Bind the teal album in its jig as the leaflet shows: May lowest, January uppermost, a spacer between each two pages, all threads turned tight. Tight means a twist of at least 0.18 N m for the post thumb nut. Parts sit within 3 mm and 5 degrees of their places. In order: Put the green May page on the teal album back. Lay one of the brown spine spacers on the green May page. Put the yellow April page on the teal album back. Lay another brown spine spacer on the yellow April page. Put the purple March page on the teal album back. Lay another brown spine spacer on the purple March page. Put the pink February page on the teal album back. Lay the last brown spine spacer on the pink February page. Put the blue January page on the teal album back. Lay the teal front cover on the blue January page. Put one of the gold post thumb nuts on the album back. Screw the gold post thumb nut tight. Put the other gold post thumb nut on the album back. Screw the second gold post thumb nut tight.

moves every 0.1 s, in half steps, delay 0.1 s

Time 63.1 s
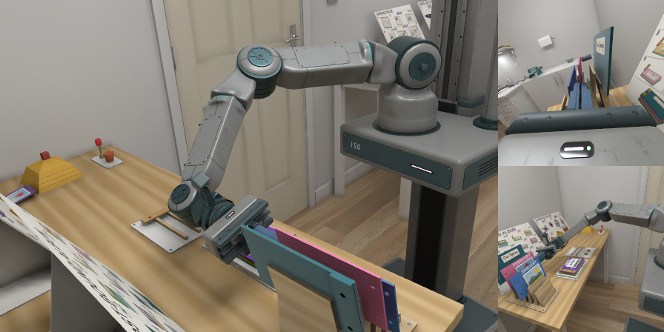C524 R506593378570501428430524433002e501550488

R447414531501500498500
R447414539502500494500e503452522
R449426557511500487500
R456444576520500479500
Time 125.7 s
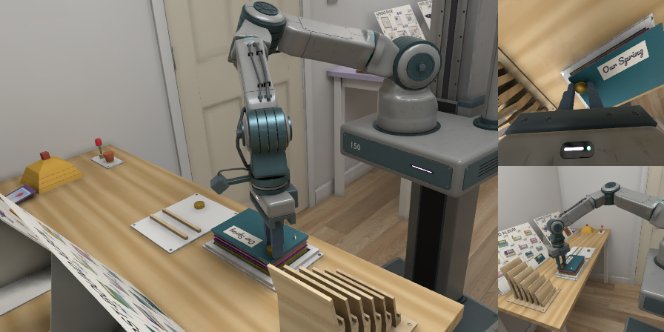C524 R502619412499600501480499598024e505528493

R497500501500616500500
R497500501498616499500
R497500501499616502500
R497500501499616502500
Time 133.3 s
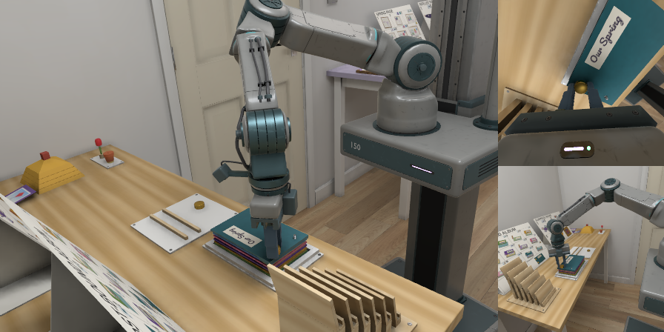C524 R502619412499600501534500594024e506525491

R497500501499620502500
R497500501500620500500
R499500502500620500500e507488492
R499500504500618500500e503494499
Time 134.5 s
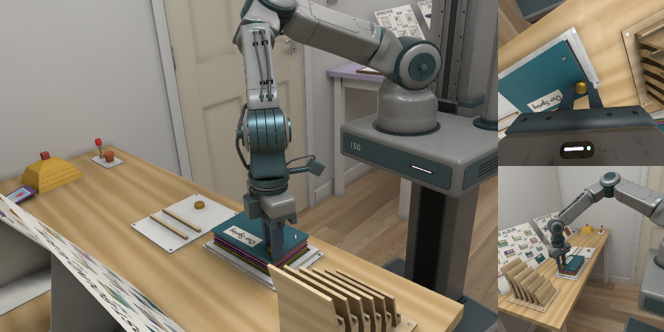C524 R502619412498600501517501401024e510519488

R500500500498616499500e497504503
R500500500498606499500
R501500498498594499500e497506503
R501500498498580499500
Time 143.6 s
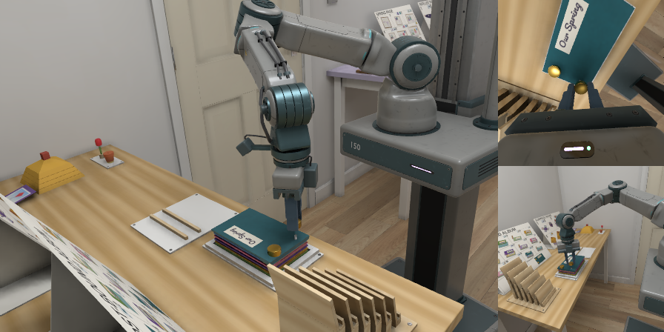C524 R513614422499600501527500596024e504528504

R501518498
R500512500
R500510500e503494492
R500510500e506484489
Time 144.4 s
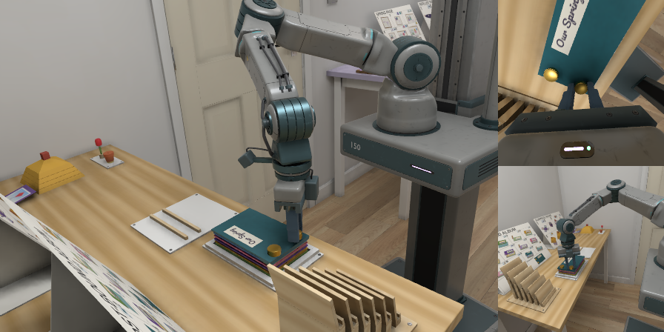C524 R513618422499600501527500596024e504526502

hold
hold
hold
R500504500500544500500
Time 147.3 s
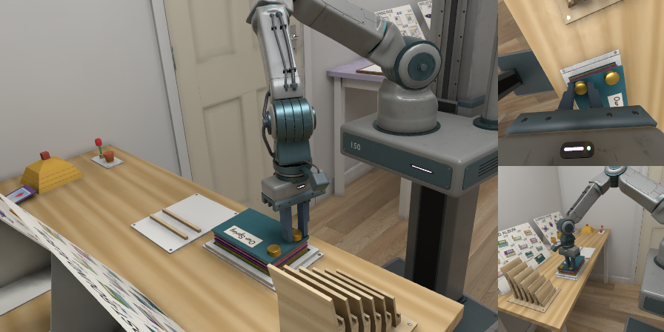C524 R513619422499600501413500450024e515507491

hold
hold
hold
R500500500500492500500
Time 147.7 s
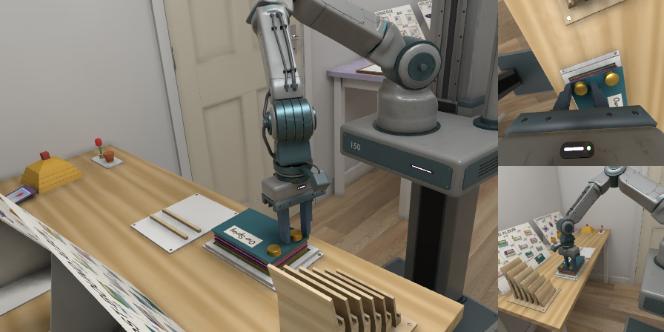C524 R513619422499600501413500450036e515507491

R500500500500456500500
R499500502500414500500
R499500502500392500500
R499502502500388500500
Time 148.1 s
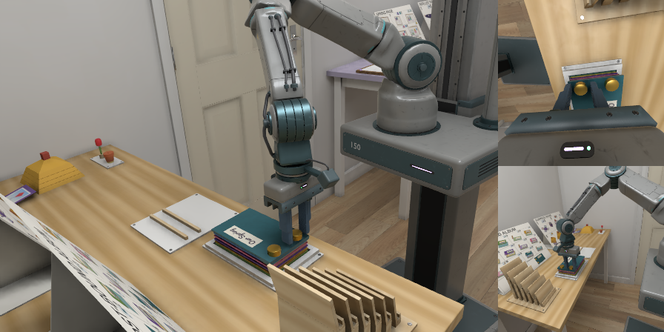C524 R513619422499600501440500420036e512511494

R500500500502388501500
R500500500502388501500
R500500500501388498500
R499500502501386498500
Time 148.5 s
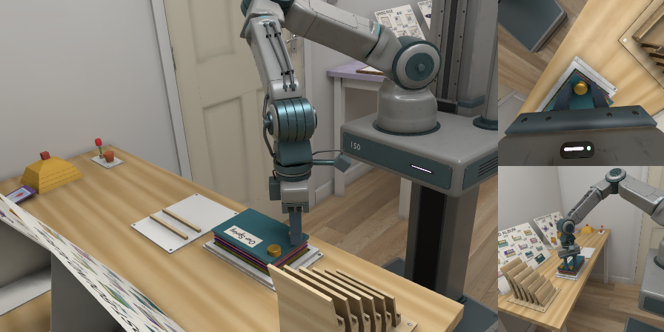C524 R513619422499600501516501401036e508517498

R499500502502386501500
R500500500502388501500
R501500498500388500500
R500500500500388500500
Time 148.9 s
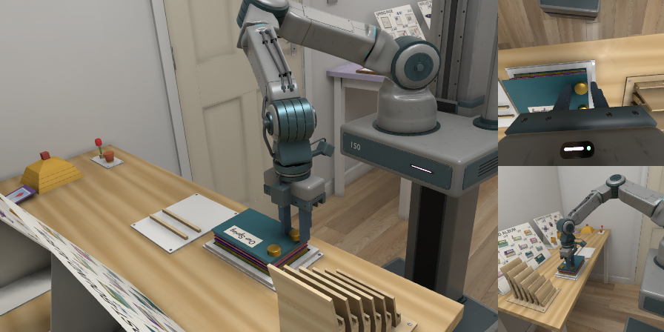C524 R513618422499600501576502435036e506521500

R500500500500386500500
R500500500502386501500
R499500502502388501500
R499500502502388501500
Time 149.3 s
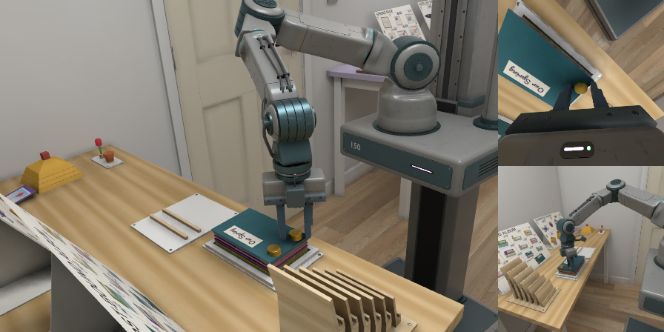C524 R513619422499600501598501520036e504528502

R500500500500388500500e499502502
R500500500501388498500
R502500501500386500500
R500500500500386500500e498508499
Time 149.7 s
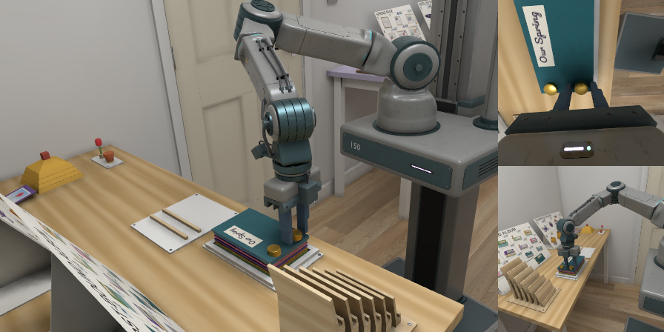C524 R513618422499600501562500578036e504528502

R500500500500388500500e505488491
R501498498502388501500
R500500500500386500500
R499500502500386500500e499502502
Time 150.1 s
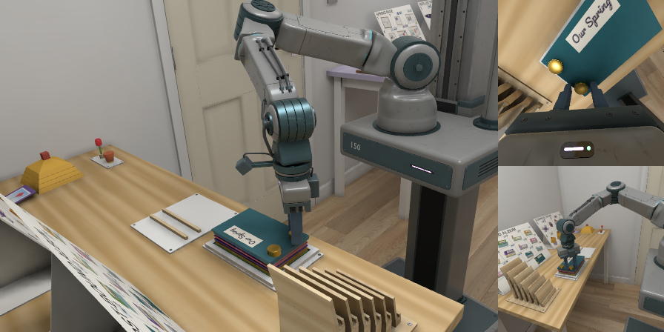C524 R513618422499600501486499599036e504528502

R499500502500388500500e504486499
R503498499500396500500
R500500500500432500500
R497500501500472500500
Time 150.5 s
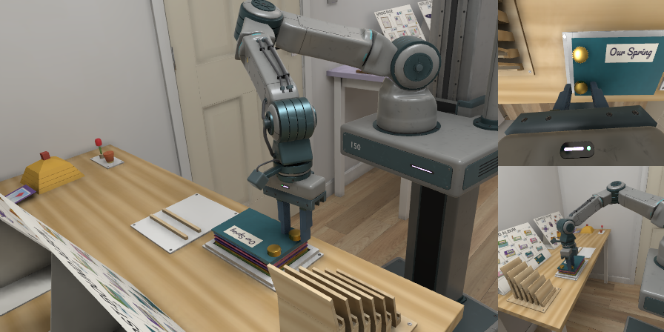C524 R513618422499600501416499554036e503529503

R500500500
hold
R500500500500502500464
hold
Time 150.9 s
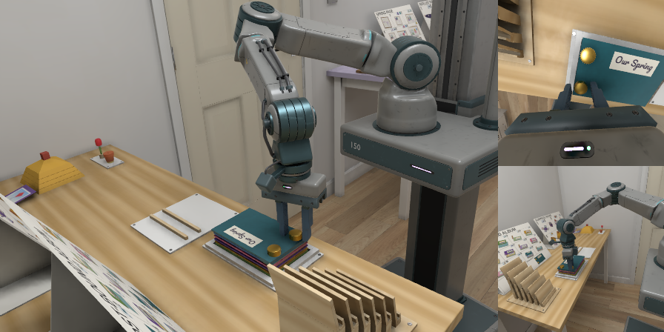C524 R513618422499600501413499550036e503529503

hold
hold
R500500500500506500500
R500500500500544500500
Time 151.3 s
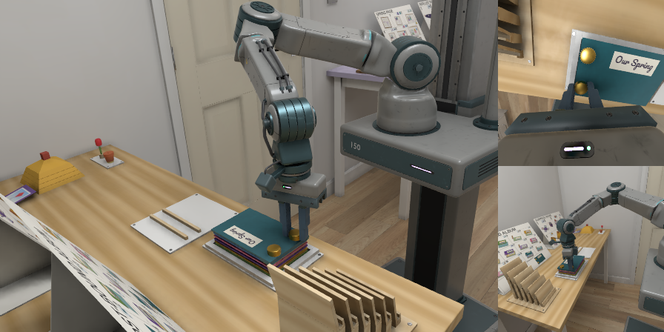C524 R513618422499600501414499550024e503529503

R500500500500586500500
R500500500500608500500
R500500500500612500500
R500500500500614500500
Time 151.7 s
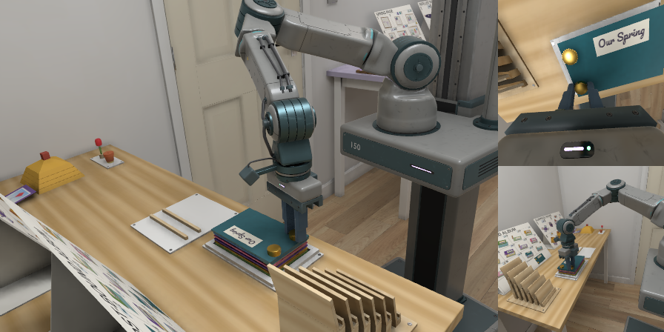C524 R513618422499600501466499594024e505525501

R500500500499614502500
R501500498499612502500
R501500498497612501500
R501500498498612499500
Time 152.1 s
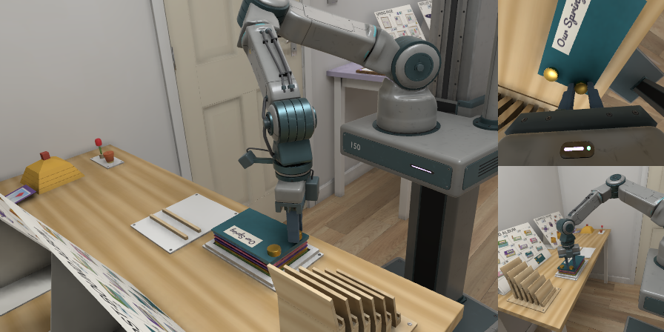C524 R513619422499600501535499594024e507520499

R501500498498612499500
R501500498500614500500
R501500498500614500500
R501500498497614501500
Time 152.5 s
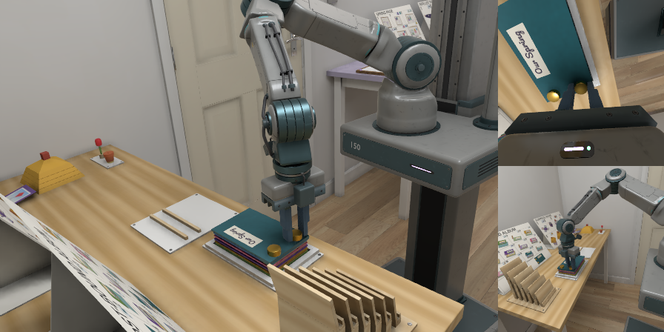C524 R513619422499600501595500530024e511513495

R498500499497612501500e508488494
R498500499500612500500
R500500500500612500500e497504501
R501500498500614500500
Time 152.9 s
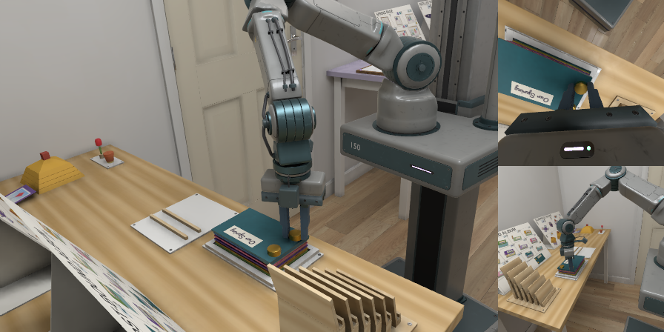C524 R513619422499600501588502452024e512511494

R501500498498614499500e496506505
R501500498497612501500e499500502
R501500498497612501500e496506505
R501500498498612499500
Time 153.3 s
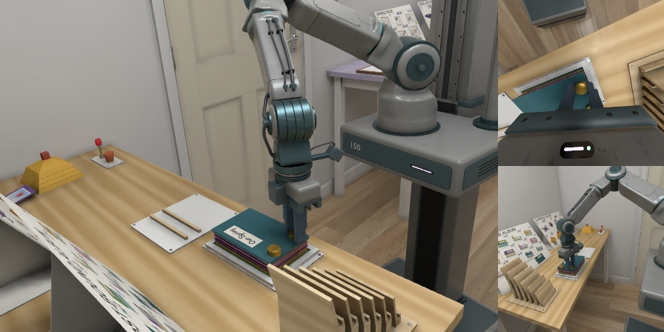C524 R513619422498600501526502404024e512511494

R501500498498614499500e497504503
R501500498498614499500
R501500498498612499500e499500502
R501500498497612501500e500500500
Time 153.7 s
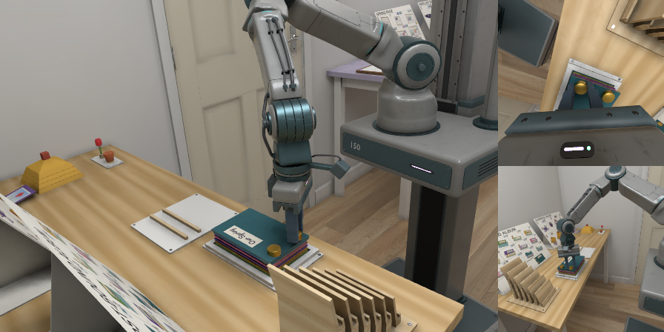C524 R513619422499600501457501410024e512511494

R501500498497606501500
R501500498498568499500
R501500498500528500500
hold
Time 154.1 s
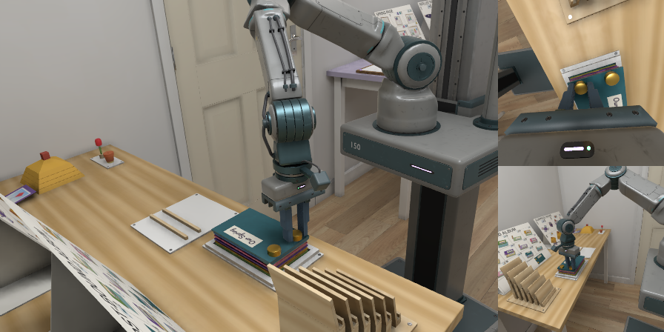C524 R513619422499600501414500450024e513509493

hold
R501500498500498500512
hold
hold
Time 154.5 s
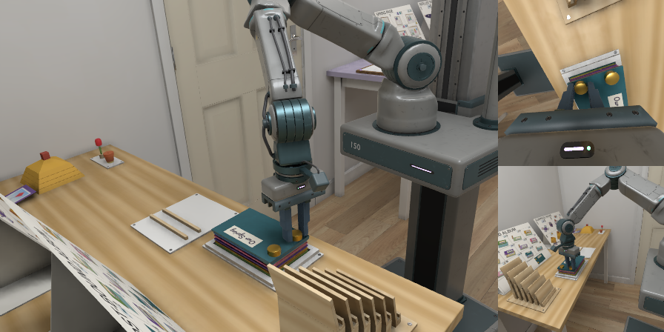C524 R513619422499600501413500450036e514509493

hold
R499500502498492499500
R500500500500456500500
R499500502500414500500
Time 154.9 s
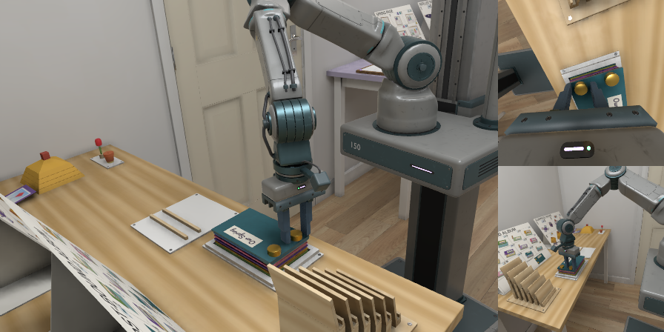C524 R513619422499600501416500446036e513510493

R497500501500392500500
R499500502500388500500
R500500500502386501500
R500500500502386501500
